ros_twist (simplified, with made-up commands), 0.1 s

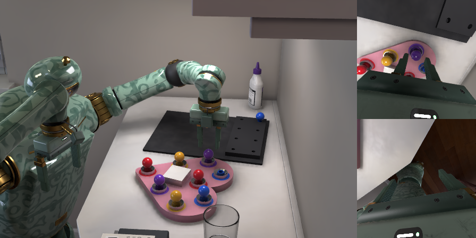R 369 -184 159, 0 0 -100, 0 -100 0, 110. L 589 234 91, 0 0 -100, 98 22 0, 41. Base. Camera 1093 -946 808, -41 80 -44, 89 46 -1

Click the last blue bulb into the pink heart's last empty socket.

right_twist: {linear: {x: 0.000, y: 0.000, z: 0.000}, angular: {x: 0.00, y: 0.00, z: 0.00}}
right_gripper: {position: 0.110}
left_twist: {linear: {x: 0.017, y: 0.174, z: 0.106}, angular: {x: -0.19, y: -0.02, z: 0.51}}
left_gripper: {position: 0.041}
cmd_vel: {linear: {x: 0.000, y: 0.000}, angular: {z: 0.00}}
